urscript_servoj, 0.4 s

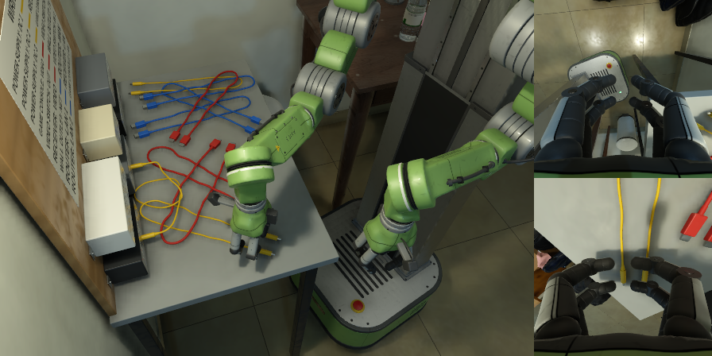R joints -29 -1 48 58 129 135 -61, 473 15 38, 0 -1 -100, -77 -63 1, 19, tips 18 -18 131, 18 18 131, -18 18 131, -18 -18 131. L joints 0 -64 66 103 132 133 -70, 278 199 50, 0 -1 -100, 94 -35 0, 20, tips 18 18 147, 18 -18 147, -18 -18 147, -18 18 147. Torso joints 692. Base. Camera 702 426 841, -34 -53 -78, -84 54 0
servoj([-0.4986, -0.0221, 0.8456, 1.0202, 2.2588, 2.3500, -1.0660]) # right
rq_move(216) # right
set_thumb([0.018, -0.018, 0.131]) # right
set_index([0.018, 0.018, 0.131]) # right
set_middle([-0.018, 0.018, 0.131]) # right
set_ring([-0.018, -0.018, 0.131]) # right
servoj([0.0077, -1.1110, 1.1520, 1.7941, 2.2954, 2.3147, -1.2191]) # left
rq_move(215) # left
set_thumb([0.018, 0.018, 0.147]) # left
set_index([0.018, -0.018, 0.147]) # left
set_middle([-0.018, -0.018, 0.147]) # left
set_ring([-0.018, 0.018, 0.147]) # left
set_torso([0.692])
set_base([0.000, 0.000, 0.0000])

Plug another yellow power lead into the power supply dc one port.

servoj([-0.5099, -0.0182, 0.8261, 1.0307, 2.2794, 2.3261, -1.0413]) # right
set_thumb([0.018, -0.018, 0.130]) # right
set_middle([-0.018, 0.017, 0.131]) # right
set_ring([-0.018, -0.019, 0.131]) # right
servoj([0.0091, -1.1108, 1.1519, 1.7938, 2.2963, 2.3146, -1.2202]) # left
set_thumb([0.018, 0.017, 0.147]) # left
set_middle([-0.018, -0.017, 0.147]) # left
set_base([0.000, 0.000, 0.0002])
